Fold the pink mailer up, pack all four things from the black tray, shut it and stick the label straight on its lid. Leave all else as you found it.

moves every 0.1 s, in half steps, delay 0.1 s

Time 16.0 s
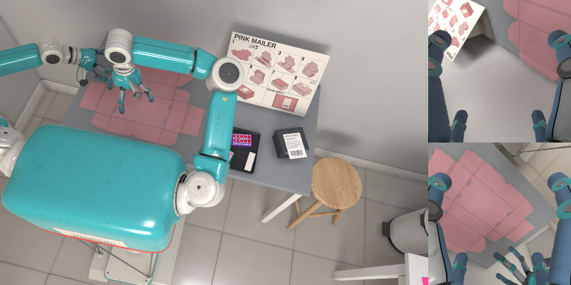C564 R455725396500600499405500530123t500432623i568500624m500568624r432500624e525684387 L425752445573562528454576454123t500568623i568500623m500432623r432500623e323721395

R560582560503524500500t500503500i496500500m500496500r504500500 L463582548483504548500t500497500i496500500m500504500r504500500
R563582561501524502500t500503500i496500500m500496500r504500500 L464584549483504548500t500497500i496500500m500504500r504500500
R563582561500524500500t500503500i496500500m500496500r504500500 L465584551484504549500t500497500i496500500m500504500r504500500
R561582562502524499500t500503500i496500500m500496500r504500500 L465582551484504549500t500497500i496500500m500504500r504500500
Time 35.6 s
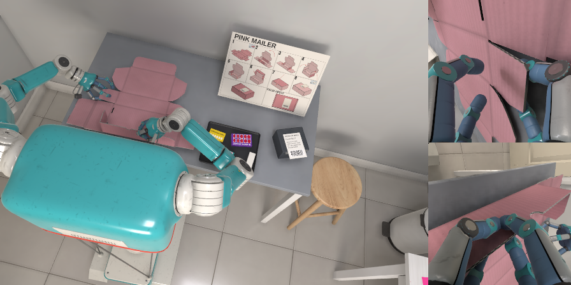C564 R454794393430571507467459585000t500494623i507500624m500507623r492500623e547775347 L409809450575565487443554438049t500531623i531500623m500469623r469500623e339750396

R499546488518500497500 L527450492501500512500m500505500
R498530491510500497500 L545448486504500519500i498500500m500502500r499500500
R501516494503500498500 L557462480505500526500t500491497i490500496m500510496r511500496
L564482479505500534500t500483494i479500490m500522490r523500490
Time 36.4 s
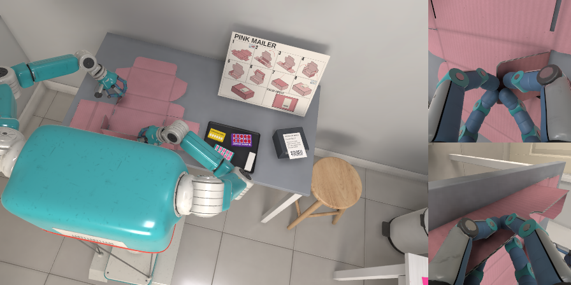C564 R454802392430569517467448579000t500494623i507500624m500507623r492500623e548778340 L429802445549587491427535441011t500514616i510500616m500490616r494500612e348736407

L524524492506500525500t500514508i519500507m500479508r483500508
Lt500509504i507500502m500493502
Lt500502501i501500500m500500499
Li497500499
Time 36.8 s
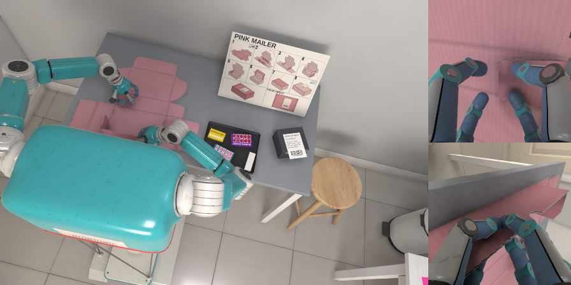C564 R454802392430569517467448579000t500494623i507500624m500507623r492500623e548778340 L435807444531595495422522442042t500527624i528500624m500471625r476500623e360734411

Lt500498499m500503499
R500498500500500500500
Lt500498499
hold
hold
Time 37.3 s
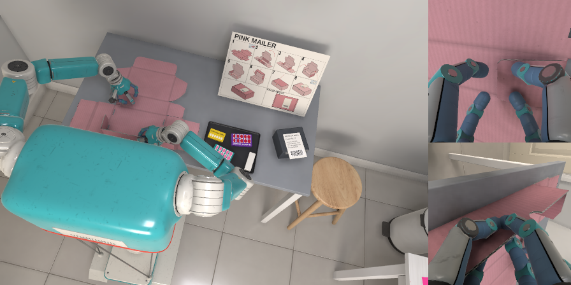C564 R454802392430569517467448579000t500494623i507500624m500507623r492500623e548778340 L435807444531595495422522442037t500526624i525500623m500475623r475500623e360734411

hold
hold
R502508499496500498500 L512516499502500516500
R502516499495500496500 L522522496504500529500r501500500
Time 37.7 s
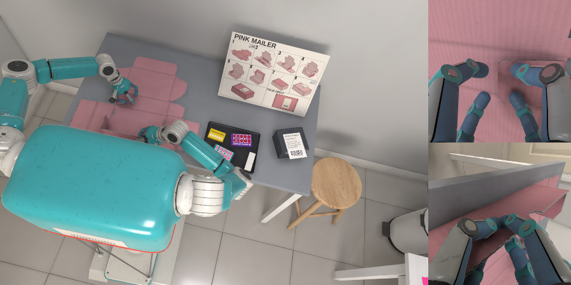C564 R454802392430569517467448579000t500494623i507500624m500507623r492500623e548778340 L435808444529595495422521442036t500525623i525500623m500475623r475500623e360734411

R502518499495500496500 L518460484504500522500
L499396468
L477408435500500497500
L465454404498502491500e419470488
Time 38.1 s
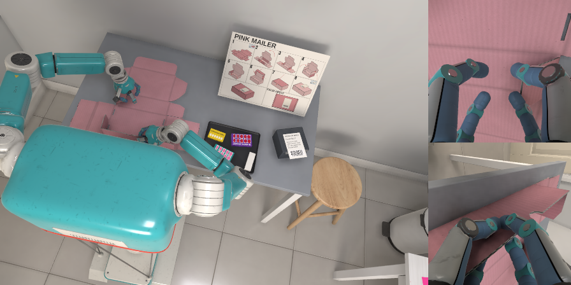C564 R454802392430570516467449579000t500494623i507500624m500507623r492500623e547778341 L437796439518598498420513442036t500525623i525500623m500475623r476500623e365728414

L457476390497500490500
L456478388497500490500r499500500
L458478387497500490500
L461484392497500490500
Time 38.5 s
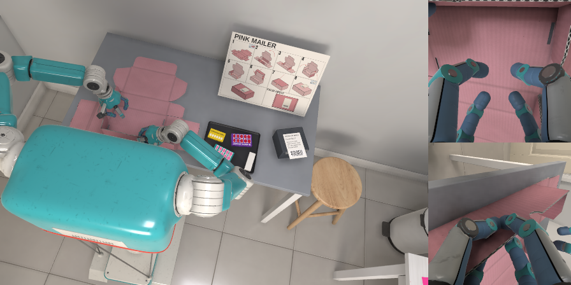C564 R454802392430570516467448579000t500494623i507500624m500507623r492500623e548778341 L427791411526597496421519442036t500525623i525500623m500475623r475500623e343723408

L479514416497500492500
L500544443496500495500
L512558469
L514554489t500495500i496500500m500504500r504500500
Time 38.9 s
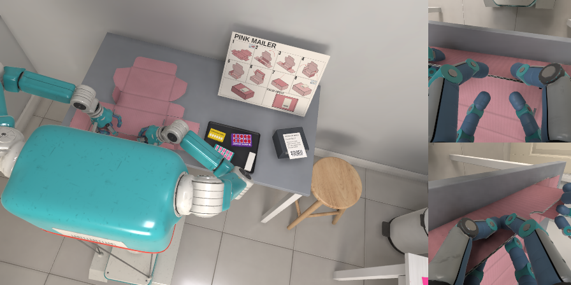C564 R454802392430570516467448579000t500494623i507500624m500507623r492500623e548778341 L425796398530595495422522442036t500525623i525500623m500475623r475500623e339727405

L510530497i495500500
L504508499t500495500i495500500m500504500r505500500
Lt500495500i495500500m500505500r505500500
Lt500495500i495500500r505500500
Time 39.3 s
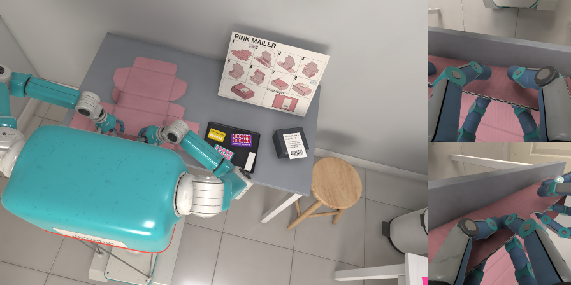C564 R454802392430570516467448579000t500494623i507500624m500507623r492500623e548778341 L427802397530595495422521442027t500520623i520500623m500479623r479500623e342733405

Lt500495500i495500500m500505500r505500500
Lt500495500i495500500m500505500r505500500
Lt500495500i495500500m500505500r505500500
Lt500495500i494500500m500505500r505500500
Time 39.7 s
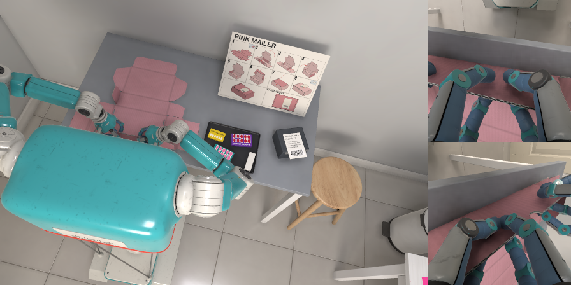C564 R454802392430570516467448579000t500494623i507500624m500507623r492500623e548778341 L427802397530595495422521442016t500514623i515500623m500484623r484500623e342733405

Lt500495500i494500500m500505500r500500499
Lt500495500i494500500m500501500
Lt500495500i494500500
Lt500495499i494500499
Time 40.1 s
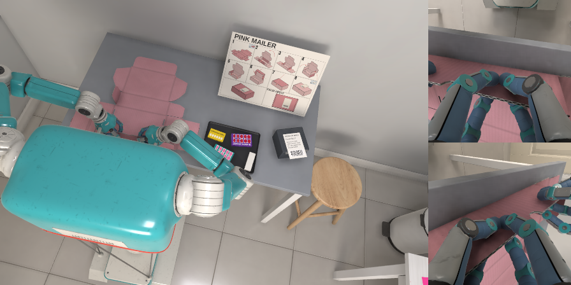C564 R454802392430570516467448579000t500494623i507500624m500507623r492500623e548778341 L427802397530595495422522442008t500508624i509500624m500487624r485500623e342733405

Lt500496498i494500497m500507497r504500499
Lt500491494i486500491m500515492r513500494
Lt500490493i484500489m500517491r515500493
L500500500t500488492i482500487m500519489r516500491
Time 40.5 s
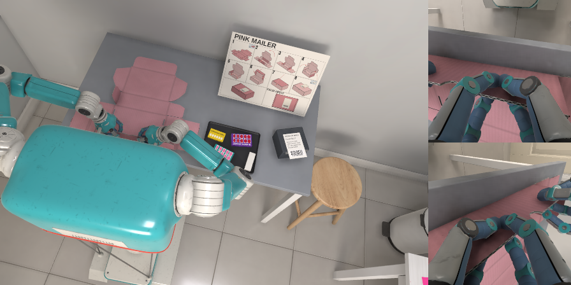C564 R454802392430570516467448579000t500494623i507500624m500507623r492500623e548778341 L427802397530595495422521442003t500506623i506500623m500489623r488500622e342733405

L499504498t500487491i480500485m500520487r517500490
L499510498t500485490i477500483m500523485r519500488
Lt500483488i475500481m500525483r521500486
Lt500481486i473500478m500527480r523500484
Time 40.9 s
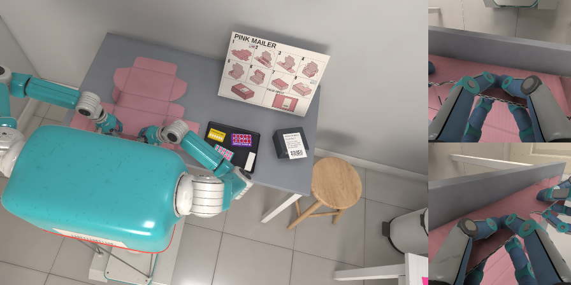C564 R454802392430570516467448579000t500494623i507500624m500507623r492500623e548778341 L427803397530595495422522442002t500506622i506500622m500490622r489500621e342734405

Lt500480485i471500476m500528479r524500483
hold
Rt500517489i474500481m500475482r523500483
R502514499t500506497i490500495m500491495r509500495 L499512498
